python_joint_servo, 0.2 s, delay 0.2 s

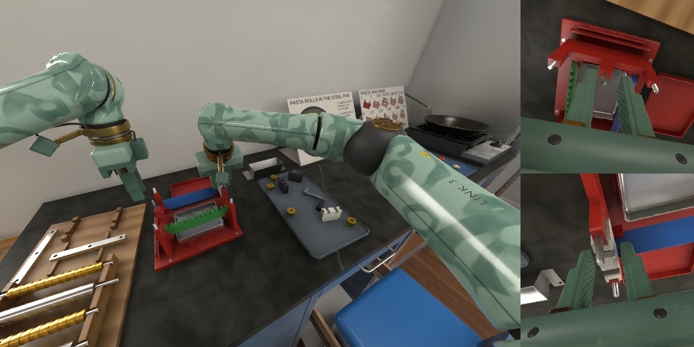R joints 108 8 -92 74 114 -97 81, 594 8 1034, 30 8 -95, -25 97 0, 27. L joints 110 35 -81 88 151 -134 31, 518 183 1097, -4 0 -100, 97 26 -4, 22. Torso joints 294. Base. Head -12 34. Camera 170 -19 1347, 81 -18 -57, -21 -98 0
right.servo_j([1.881, 0.147, -1.602, 1.293, 1.981, -1.685, 1.419])
right.gripper.move(0.027)
left.servo_j([1.913, 0.607, -1.417, 1.543, 2.627, -2.347, 0.539])
left.gripper.move(0.022)
torso.move(0.294)
base.move(0.000, 0.000, 0.000)
head.move(-0.215, 0.600)

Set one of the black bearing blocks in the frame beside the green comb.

right.servo_j([1.888, 0.148, -1.600, 1.294, 1.991, -1.693, 1.421])
right.gripper.move(0.028)
